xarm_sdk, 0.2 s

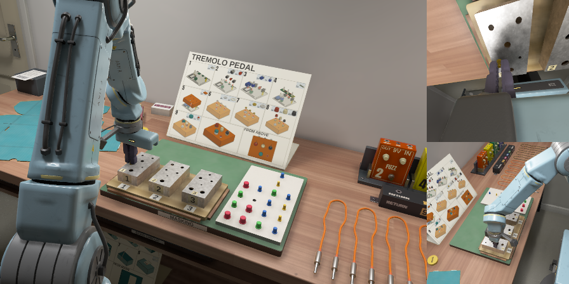R 473 168 942, 1 1 -100, 0 -100 -1, 6. Base. Camera -200 -325 1441, 82 32 -47, 39 -92 6
arm.set_servo_cartesian([472.9, 168.3, 941.9, -179.7, -0.6, -0.3])
arm.set_gripper_position(66)
base.move(0.0, 0.0, 0.0)

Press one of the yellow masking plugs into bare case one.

arm.set_servo_cartesian([473.3, 168.9, 927.5, -179.8, -0.3, -0.3])
arm.set_gripper_position(0)
